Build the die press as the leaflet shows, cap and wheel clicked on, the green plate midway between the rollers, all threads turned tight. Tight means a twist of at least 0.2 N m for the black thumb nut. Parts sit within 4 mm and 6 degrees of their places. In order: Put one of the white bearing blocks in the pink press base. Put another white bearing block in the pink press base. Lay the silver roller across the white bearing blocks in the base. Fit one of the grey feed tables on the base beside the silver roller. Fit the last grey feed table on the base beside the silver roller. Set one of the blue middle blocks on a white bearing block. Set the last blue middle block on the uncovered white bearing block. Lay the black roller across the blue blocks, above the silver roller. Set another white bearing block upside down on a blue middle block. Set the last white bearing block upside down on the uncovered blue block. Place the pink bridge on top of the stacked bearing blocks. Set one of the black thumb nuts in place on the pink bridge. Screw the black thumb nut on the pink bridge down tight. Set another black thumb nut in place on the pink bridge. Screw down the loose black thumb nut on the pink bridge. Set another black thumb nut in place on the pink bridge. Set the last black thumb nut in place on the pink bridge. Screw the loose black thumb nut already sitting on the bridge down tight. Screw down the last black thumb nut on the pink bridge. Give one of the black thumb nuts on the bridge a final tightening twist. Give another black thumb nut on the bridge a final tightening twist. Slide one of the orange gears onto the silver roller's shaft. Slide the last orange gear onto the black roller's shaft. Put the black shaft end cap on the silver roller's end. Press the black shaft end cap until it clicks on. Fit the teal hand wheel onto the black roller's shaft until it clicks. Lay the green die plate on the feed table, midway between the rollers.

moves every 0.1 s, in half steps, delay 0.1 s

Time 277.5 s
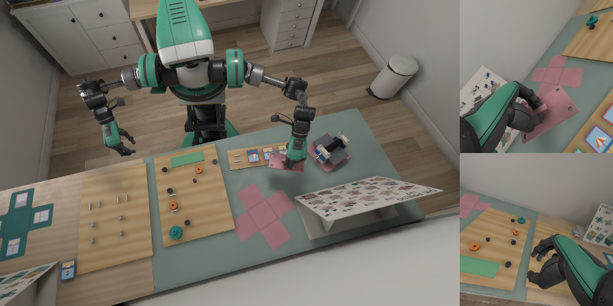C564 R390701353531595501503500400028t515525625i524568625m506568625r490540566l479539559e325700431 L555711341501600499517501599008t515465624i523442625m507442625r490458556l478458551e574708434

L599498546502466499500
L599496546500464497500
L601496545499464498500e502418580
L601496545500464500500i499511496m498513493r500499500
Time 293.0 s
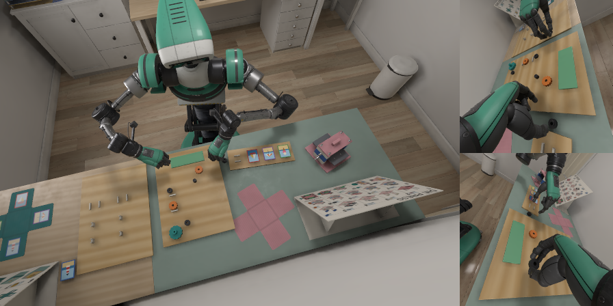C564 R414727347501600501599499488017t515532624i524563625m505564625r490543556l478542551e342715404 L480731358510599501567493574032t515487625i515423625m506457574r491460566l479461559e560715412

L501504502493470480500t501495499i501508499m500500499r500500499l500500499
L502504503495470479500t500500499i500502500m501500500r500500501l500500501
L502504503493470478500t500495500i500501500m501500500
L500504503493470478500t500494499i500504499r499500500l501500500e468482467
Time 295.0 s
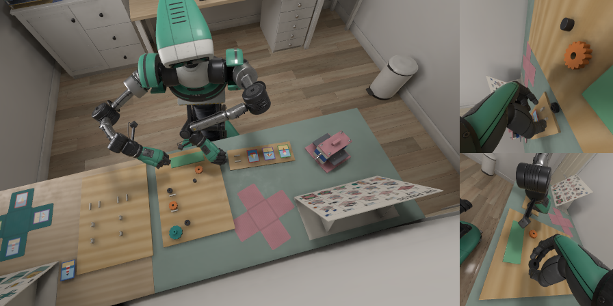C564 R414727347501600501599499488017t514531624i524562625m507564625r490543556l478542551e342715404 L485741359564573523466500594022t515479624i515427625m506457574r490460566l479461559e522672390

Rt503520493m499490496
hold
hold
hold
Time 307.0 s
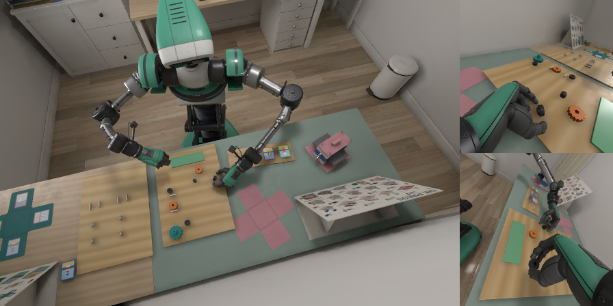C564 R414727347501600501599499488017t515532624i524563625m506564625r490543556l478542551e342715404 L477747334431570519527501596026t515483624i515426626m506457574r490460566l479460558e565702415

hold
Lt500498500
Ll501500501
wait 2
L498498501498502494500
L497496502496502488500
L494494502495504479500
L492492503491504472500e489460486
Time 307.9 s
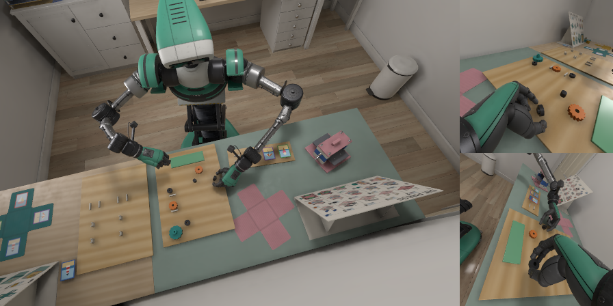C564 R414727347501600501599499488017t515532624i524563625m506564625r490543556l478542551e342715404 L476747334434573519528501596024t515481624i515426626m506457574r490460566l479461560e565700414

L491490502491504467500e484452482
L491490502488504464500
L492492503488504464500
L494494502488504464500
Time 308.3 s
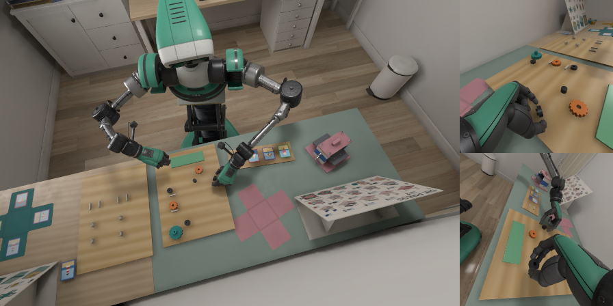C564 R414727347501600500599499488017t515532624i524563625m506564625r490543556l478542551e342714405 L475746334453587515531500595024t515481624i515426626m506457574r490460566l479461560e562691411

L491494502488502464500
L492496503488500464500
L492496503488500464500
L492498503487500462500
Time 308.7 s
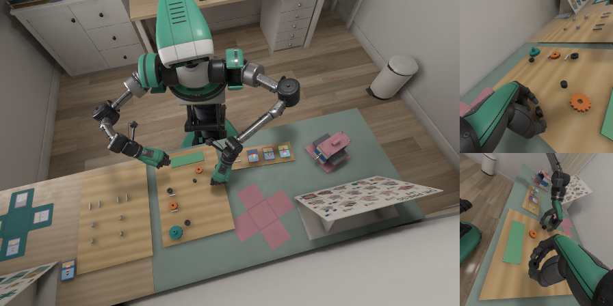C564 R414727347501600501599499488017t515532624i524563625m506564625r490543556l478542551e342715405 L475746334478597507533500595024t515481624i515426626m506457574r490460566l479461560e558684407

L492498503487500462500e464464475
L492498503488500464500
L492500503488500464500
L492500503488502464500
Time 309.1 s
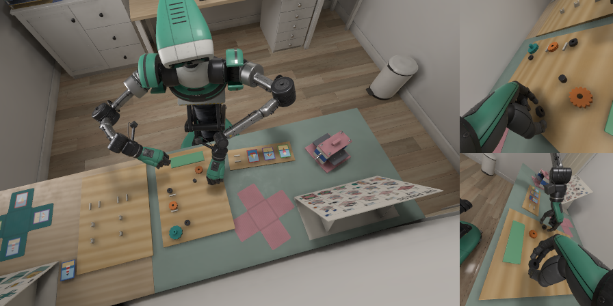C564 R414727347501600501599499488017t515532624i524563625m506564625r490543556l478542551e342715404 L475746334503600499532500595024t515481624i515426626m506457574r490460566l479461560e550678402

L492502503488502464500
L492502503487500465500
L491504502485500464500e442478476
L492504503487500462500e439476478
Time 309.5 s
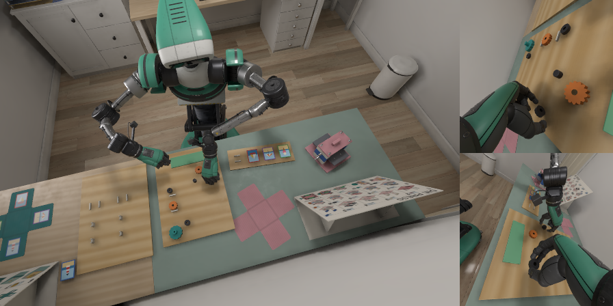C564 R414727347501600501599499488017t515532624i524563625m506564625r490543556l478542551e342715404 L474746335532594489533500594024t515481624i515426626m506457574r490460566l479461560e540673397

L492504503488500464500e437482479
L492504503487500465500
L494506502488500467500
L494504502489500468500
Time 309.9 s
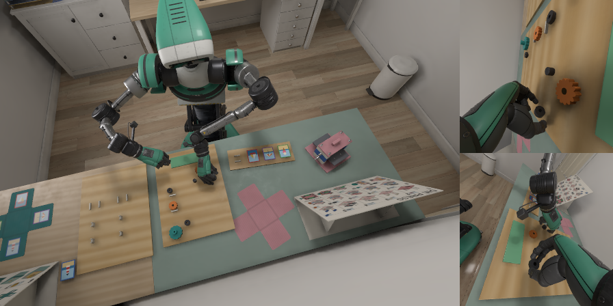C564 R414728347501600501599499488017t515532624i524563625m506564625r490543556l478542551e342715404 L474747335556581480533500594024t515481624i515426626m506457574r490460566l479461560e527670393

L497504502492500476500
L497502502495500484500e476508491
hold
L501500502499500498500
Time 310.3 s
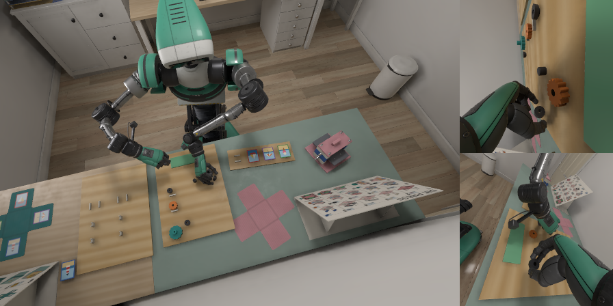C564 R414727347501600501599499488017t515532624i524563625m506564625r490543556l478542551e342715405 L474747335570568476533500594024t515481624i515426626m506457574r490460566l479461560e518670390

hold
L500500500
hold
hold
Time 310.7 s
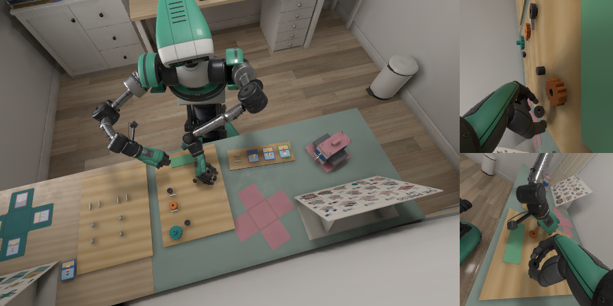C564 R414727347501600501599499488017t515532624i524563625m506564625r490543556l478542551e342714405 L474747335570567476533500594024t515481624i515426626m506457574r490460566l479461560e518671390

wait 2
L501500502
L502500503t500498500i500503500
Lt500496500i500506500
L501500502t500496500
Lt500496500i500506500
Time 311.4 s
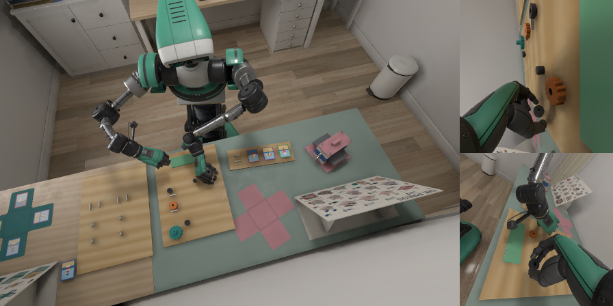C564 R414727347501600501599499488017t515532624i524563625m506564625r490543556l478542551e342714405 L474747335570567476533500594023t515480624i515427626m506457574r490460566l479461560e518671390

Lt500496500i500506500
Li500506500
Lt500496500i500506500
Lt500496500i500506500
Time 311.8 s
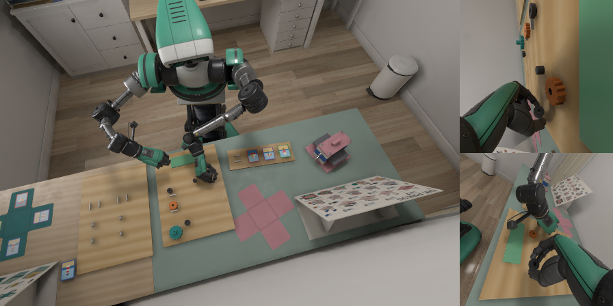C564 R414727347501600501599499488017t515532624i524563625m506564625r490543556l478542551e342714405 L474747335570567476533500594013t515474624i515435626m506457574r490460566l479461560e518671390

Lt499500500i500502499
Lt500494499i501508498m500500499r500500499l500500499
Lt501488497i502513496m500500497r500500497l500500497
Lt502483495i503515495
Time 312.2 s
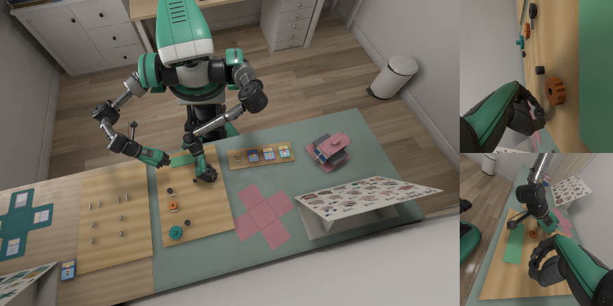C564 R414727347501600501599499488017t515532624i524563625m506564625r490543556l478542551e342714405 L474747335570567476533500594012t515474625i515438626m506457574r490460566l479461560e518671390

Lm500500497r500500497l501500497
Lt501482495i502516494m500500497r500500497l501499497
Lm500500497r500500497
Lm500500497r500500497l500500498
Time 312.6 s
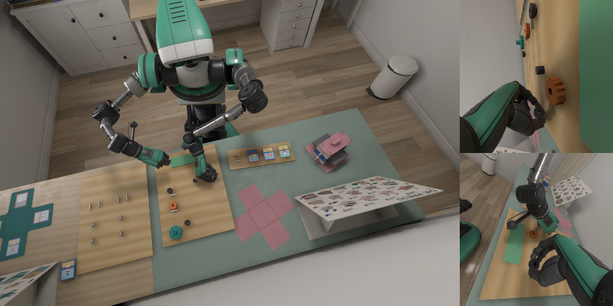C564 R414727347501600501599499488017t515532624i524563625m506564625r490543556l478542551e342714405 L474747335570567476533500594009t515472624i516439626m506457570r490460562l479461556e518671390

Lt502484496m500500497r500500497l500500498
hold
Lm500500497r500499497l500499498
hold
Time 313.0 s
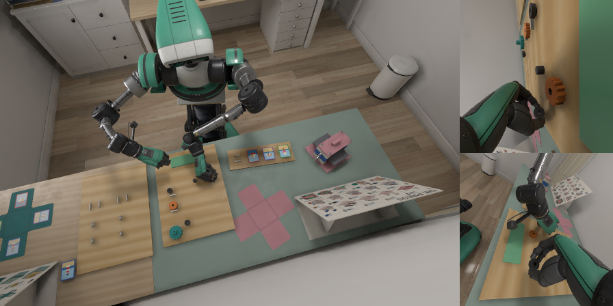C564 R414727347501600501599499488017t515532624i524563625m506564625r490543556l478542551e342714405 L474747335570567476533500594010t515473624i515439625m507456567r490460559l479460553e518671390

Lt502483495m500500497
hold
Lm500499498r499499499l500499499
L500498500
L500494500
L500492500r500498499
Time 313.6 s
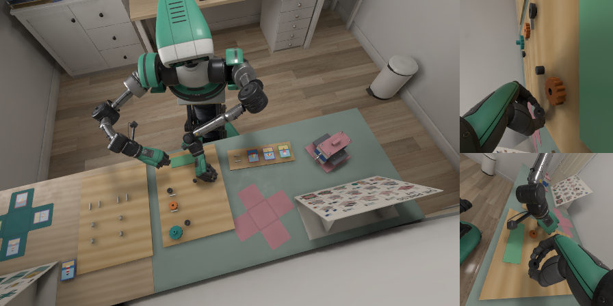C564 R414727347501600501599499488017t515532624i524563625m506564625r490543556l478542551e342714405 L474747335570567476533500594010t515473624i515439625m507456563r490459556l478459551e518671390

Rt500517494 L503488500503500508500
L503486500506500515500
L504486499509498523500
L504490499513498530500
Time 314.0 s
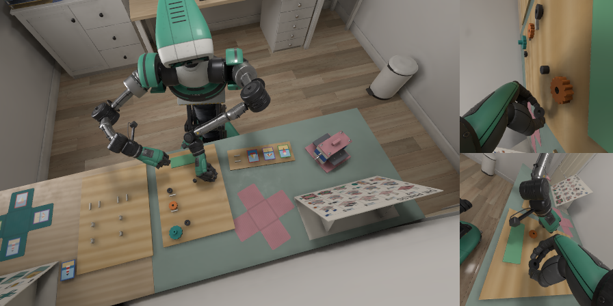C564 R414727347501600501599499488017t514532624i524563625m506564625r490543556l478542551e342714405 L474745335566571477533500594010t515473624i515439625m507455563r490457556l478458551e522670391

L503490498512500533500
L506492498513500535500
L506492498513498535500
Rt502518494 L506492498513498535500
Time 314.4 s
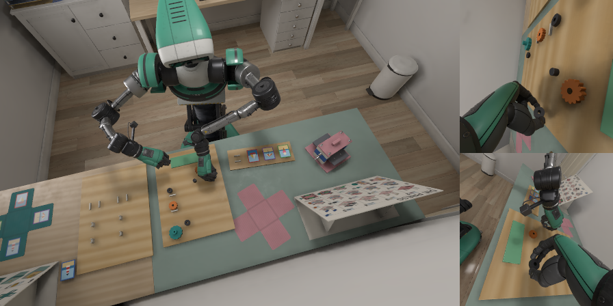C564 R414727347501600501599499488017t513532624i524562625m506564625r490543556l478542551e342714405 L474744335548587485532499595010t515473624i515439625m507455563r490457556l478458551e534672394

Rm500491496 L506492498513498535500e549514523
Rt502519494i498490497 L506494498513498535500e544514522
L504494499513500535500
Rt503519494m500490497 L506494498513500535500
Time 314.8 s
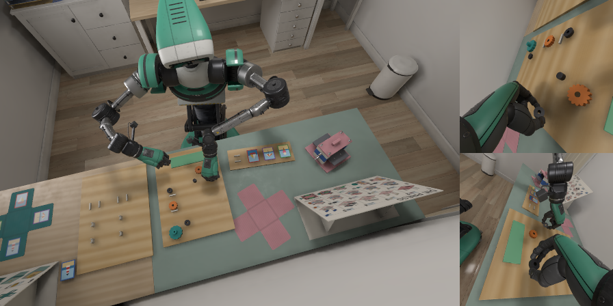C564 R414728347501600501599499488017t513532624i524562625m506564625r490543556l478542551e342715404 L474743335524597495531497595010t515473624i515439625m507455563r490457556l478458551e544675399

L507498500513498535500
L506500498512498536500
L506502498513500535500
L506504498513500535500
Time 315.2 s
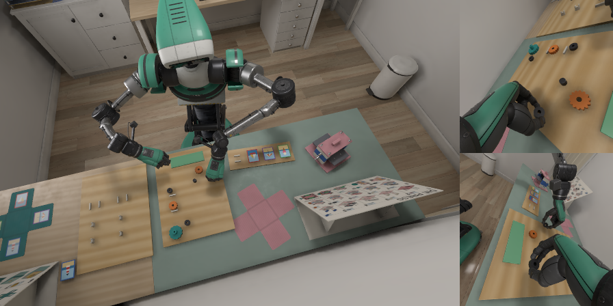C564 R414727347501600500599499488017t514532624i524562625m506564626r490543556l478542551e342715404 L474742335497600504532497595010t515473624i515439625m507455563r490457556l478458551e553681404

L506504498512498533500e523522518
L506504498512498533500
L504504499513500535500
L504508499513500535500
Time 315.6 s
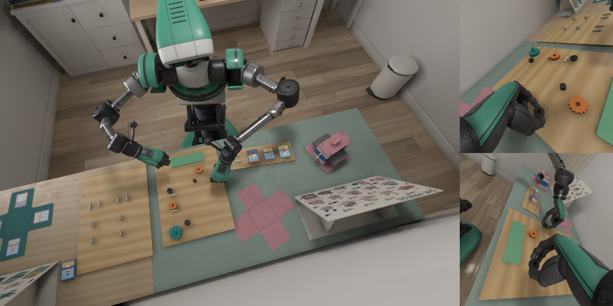C564 R414727347501600500599499488017t514532624i524562625m506564626r490543556l478542551e342714405 L474743335472595514532496595010t515473624i515439625m507455563r490457556l478458551e558686407

L504506499513498535500
L504506499513498535500
L504508499511498532500
L504508499510500527500
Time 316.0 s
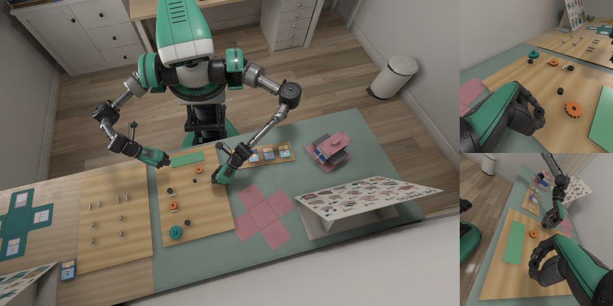C564 R414727347501600501599499488017t514532624i524562625m506564626r490543556l478542551e342714405 L474744335449583522533495594010t515473624i515439625m507455563r490457556l478458551e562694410

L502508499506500518500
L500506500503500510500
hold
hold
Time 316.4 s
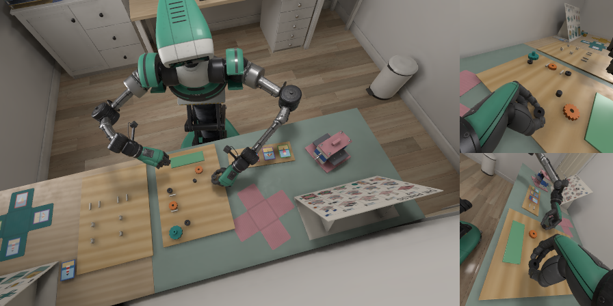C564 R414727347501600501599499488017t514532624i524562625m506564626r490543556l478542551e342714405 L474745334438574526533495594010t515473624i515439625m507455563r490457556l478458551e563700412

hold
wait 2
L500506500
L500512500
L501514502
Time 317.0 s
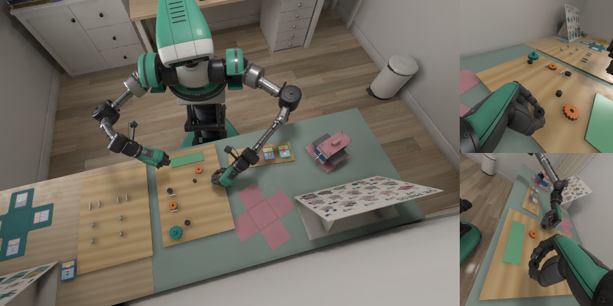C564 R414727347501600501599499488017t514532624i524562625m506564626r490543556l478542551e342714405 L474745335437573526533495594010t515473624i515439625m507455563r490457556l478458551e563700412

L501510502t501487497i502512497
Lt501496499i501504499
Lt500501500i500499500
Lt500501500i500499500
